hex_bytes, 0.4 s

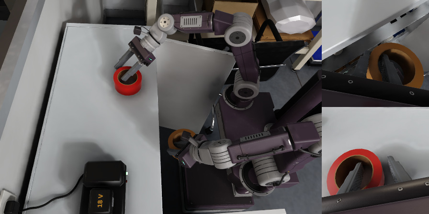R -94 781 632, -66 64 -39, -50 1 86, 55. L 120 844 336, -40 84 37, 68 0 73, 26. Camera 1147, 7 85 52, 100 -8 0

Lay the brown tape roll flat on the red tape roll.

85E8027648008008007E38908397CF7EF80E817FFF
